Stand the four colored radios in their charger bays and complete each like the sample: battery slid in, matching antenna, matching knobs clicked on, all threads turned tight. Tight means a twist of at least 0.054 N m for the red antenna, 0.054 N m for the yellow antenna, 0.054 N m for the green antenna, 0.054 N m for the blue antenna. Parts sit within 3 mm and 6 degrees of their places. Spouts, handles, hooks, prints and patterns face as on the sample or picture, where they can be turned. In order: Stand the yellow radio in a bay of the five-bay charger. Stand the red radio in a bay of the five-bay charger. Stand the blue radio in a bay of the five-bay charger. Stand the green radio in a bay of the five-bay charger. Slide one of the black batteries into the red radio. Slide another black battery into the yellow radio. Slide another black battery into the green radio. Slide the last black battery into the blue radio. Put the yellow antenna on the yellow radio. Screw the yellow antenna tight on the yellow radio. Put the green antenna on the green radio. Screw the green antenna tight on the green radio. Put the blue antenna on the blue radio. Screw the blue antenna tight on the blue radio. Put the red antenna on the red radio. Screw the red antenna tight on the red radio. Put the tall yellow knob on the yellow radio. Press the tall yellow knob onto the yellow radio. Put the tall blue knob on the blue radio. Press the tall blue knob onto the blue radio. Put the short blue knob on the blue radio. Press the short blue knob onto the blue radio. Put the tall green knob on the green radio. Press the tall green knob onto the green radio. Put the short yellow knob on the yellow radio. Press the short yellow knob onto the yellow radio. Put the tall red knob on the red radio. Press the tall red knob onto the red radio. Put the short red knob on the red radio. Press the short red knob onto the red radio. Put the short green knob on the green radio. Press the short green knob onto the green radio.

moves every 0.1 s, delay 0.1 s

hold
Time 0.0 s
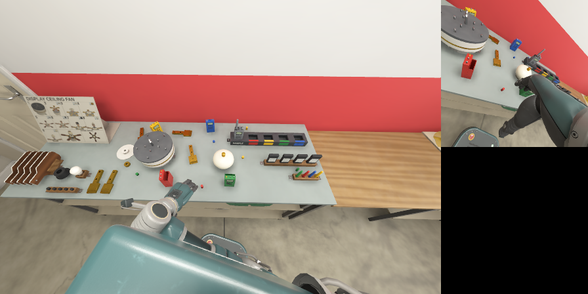C554 R464647291499600500528500596096t515488623i521606624m504606625r487607622l472604602e524634231 E517555

hold
Re499503501
hold
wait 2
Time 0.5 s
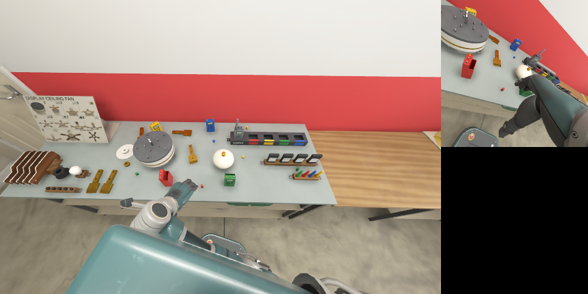C554 R464646291499600500528500596096t515488623i521606624m504606625r487607622l472604602e524634232 E517555

hold
B500501501
B500506503
B501514506
B502524509
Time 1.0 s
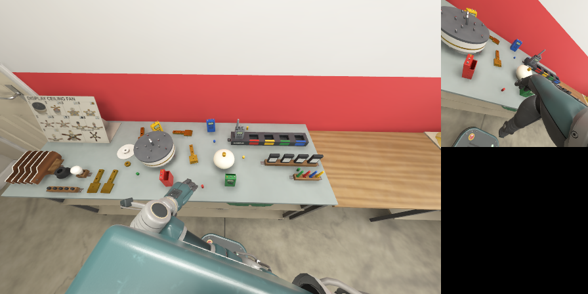C554 R463646291499600500528500596096t515488623i521606624m504606625r487607622l472604602e523634232 E517555

B502533513
B503540517
B503546519
B503551521
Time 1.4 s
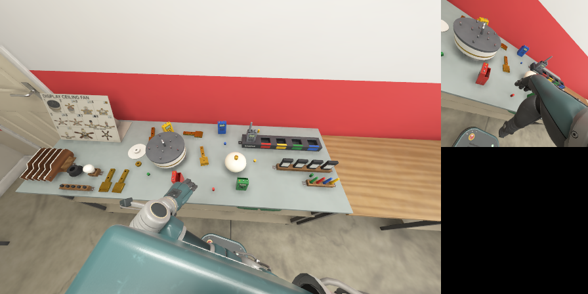C554 R463646291499600500528500596096t515488623i521606624m504606625r487607622l472604602e525634231 E517555

R500500499 B503555523
B503558525
B503560525
B503561525
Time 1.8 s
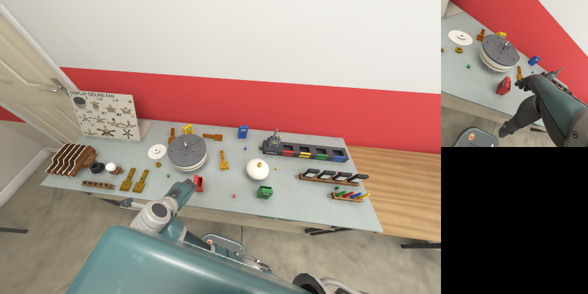C554 R463646291499600500528500596096t515488623i521606624m504606625r487607622l472604602e526634230 E517555

B503560525
B503558524
B503554523
B503549521
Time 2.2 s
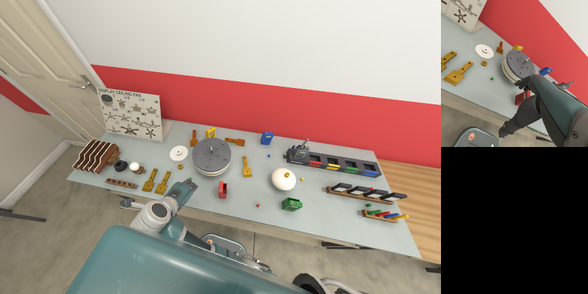C554 R464646291499600500528500596096t515488623i521606624m504606625r487607622l472604602e527634230 E517555

B502544519
B502537515
B502530512
B502522509
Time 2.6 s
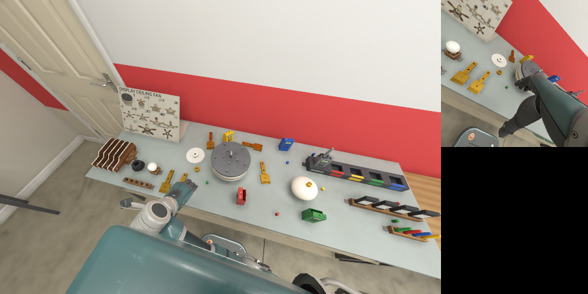C554 R464646291499600500528500596096t515488623i521606624m504606625r487607622l472604602e526634231 E517555

B501513506
B500505502
hold
hold
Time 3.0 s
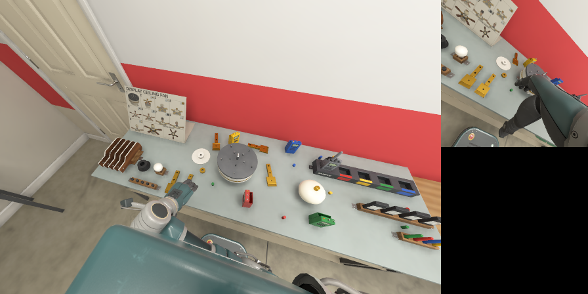C554 R464646291499600500528500596096t515488623i521606624m504606625r487607622l472604602e525634231 E517555

hold
hold
hold
hold
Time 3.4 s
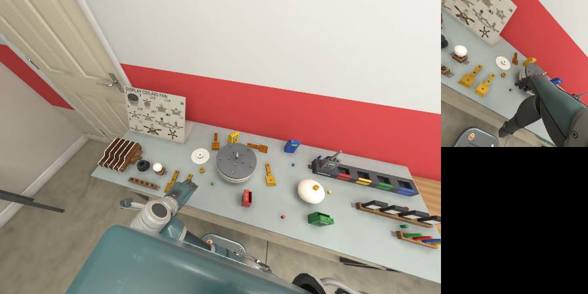C554 R464646291499600500528500596096t515488623i521606624m504606625r487607622l472604602e524634232 E517555

R500500503502500500500
R499499510505500500500
R498499517508499501500
R497497523510498501500
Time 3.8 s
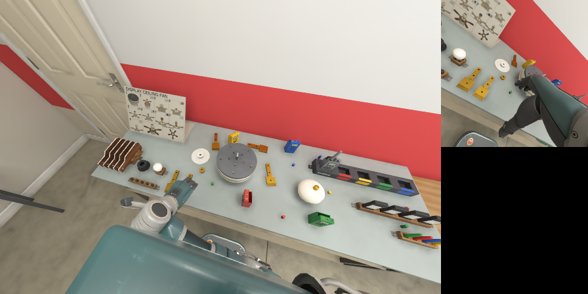C554 R463646294499600505528496596096t515488623i521606624m504606625r487607622l472604602e524634233 E517555

R497496528513498501500
R496494534516497502500
R494492539519495502500
R493488543521493502500
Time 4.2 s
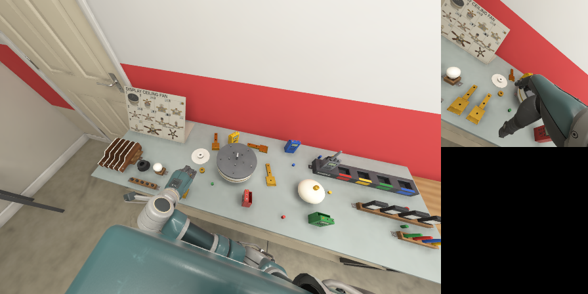C554 R461644308496597524525477594096t515488623i521606624m504606625r487607622l472604602e527634238 E517555

R491485545523492502500
R490483546524490502500
R488480546524487502500
R487478545524485501500
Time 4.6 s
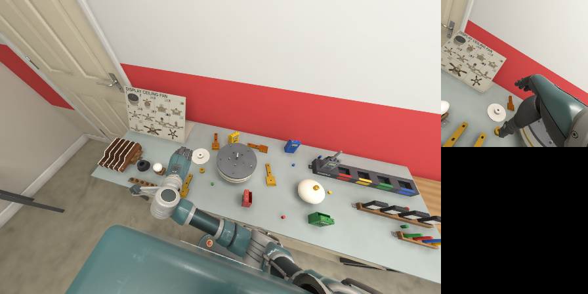C554 R457637328489584554514448584096t515488623i521606624m504606625r487607622l472604602e533632249 E517555

R485477542524482500500
R485478539523479498500
R485480535521477496500
R487483532519476494500
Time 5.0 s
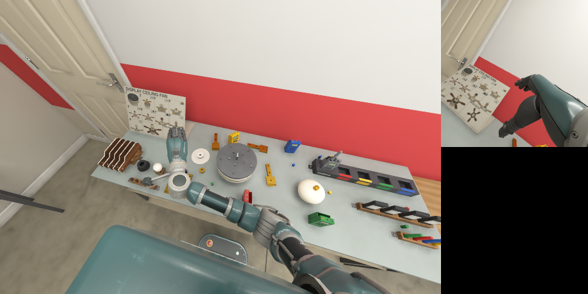C554 R451628345475565572496425566096t515488623i521606624m504606625r487607622l472604602e542627263 E517555

R490488529516475491500e522477532
R494494526513474488500
R500499525509475486500
R507502525505476484500
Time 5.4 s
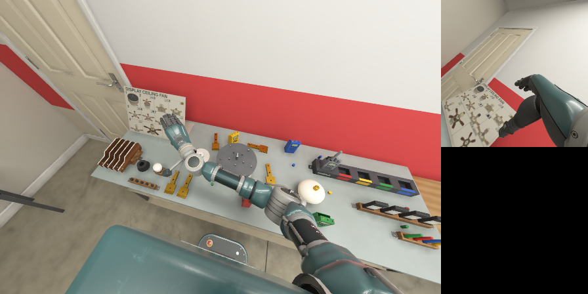C554 R445622359454552572462415536096t515488623i521606624m504606625r487607622l472604602e551617277 E517555

R515503527500478484500e520464530
R524500530494482485500e519460530
R533495533487487486500e517457528
R540490534483492486500e515457524
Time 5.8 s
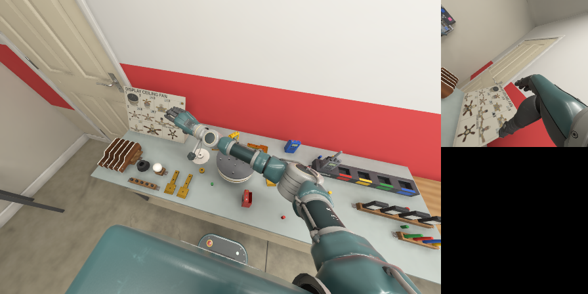C554 R453624370448565556435427523096t515488623i521606624m504606625r487607622l472604602e559602289 E517555

R547487533481497485500e513457521
R552484531481502485500e512457518
R555479529481506485500e510457514
R556475526482510486500e507460512
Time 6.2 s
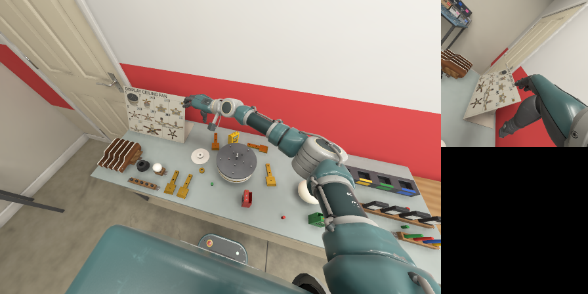C554 R474619384463586534421451538096t515488623i521606624m504606625r487607622l472604602e565583298 E517555

R556472522483513487500e506462510
R555471518484515488500e505465507
R551469514486515489500
R545469510488515491500
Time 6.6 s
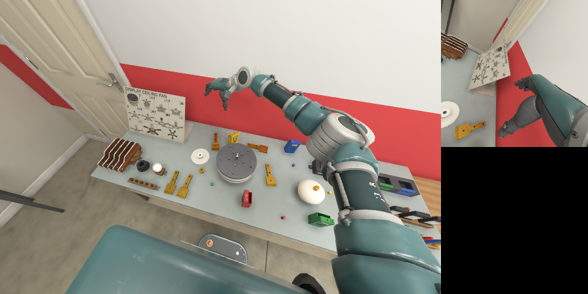C554 R499609393485598516424478562096t515488623i521606624m504606625r487607622l472604602e569567302 E517555

R540471507490515493500
R534474504492514494500
R528478502494511495500e499485502
R520483501495509496500e497490501
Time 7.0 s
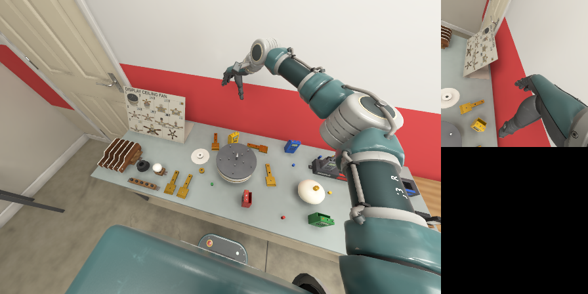C554 R516597396497600504438495578096t515488623i521606624m504606625r487607622l472604602e571555303 E517555

R512488500497506497500e496494501
R505493499499503499500e498496502
Re497499501
hold
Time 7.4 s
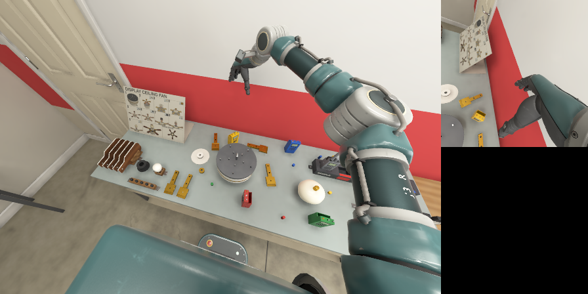C554 R521593396500600500444500583096t515488623i521606624m504606625r487607622l472604602e572551303 E517555

hold
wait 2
R498499498
R497499497
hold
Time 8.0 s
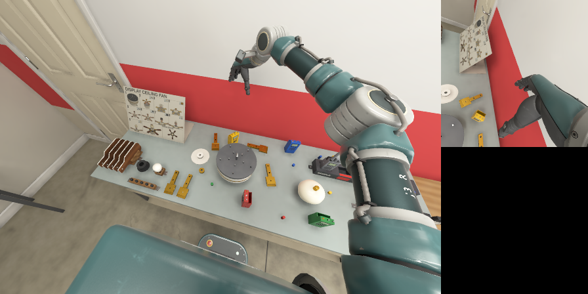C554 R521593396499600500444500583096t515488623i521606624m504606625r487607622l472604602e572551303 E517555

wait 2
R499501499
R499505499e497506502
R498510498e497512502
R498515498e497517502
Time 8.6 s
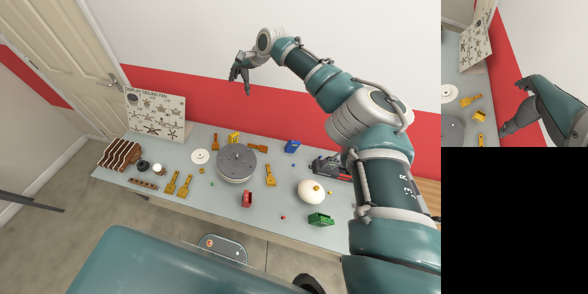C554 R521593396499600500444499583096t515488623i521606624m504606625r487607622l472604602e572551303 E517555

R499519499e497521501
R499523499e497524501
R498526499e497525501
R498526498e497525502
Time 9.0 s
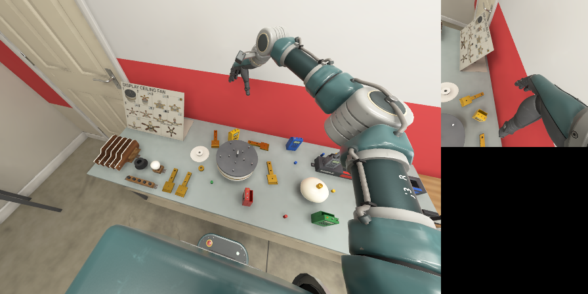C554 R521594396500600500444500583096t515488623i521606624m504606625r487607622l472604602e572552303 E517555

R498522498e497523502
R499519499e497522501
R499520499e497522501
R498520498e497521502
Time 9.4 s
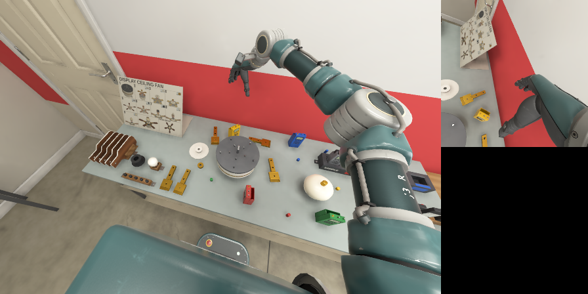C554 R521594396500600500444499583096t515488623i521606624m504606625r487607622l472604602e572552303 E517555

R498520498e497521502
R499521499e497522502
R499522499e497523502
R499522499e497523502
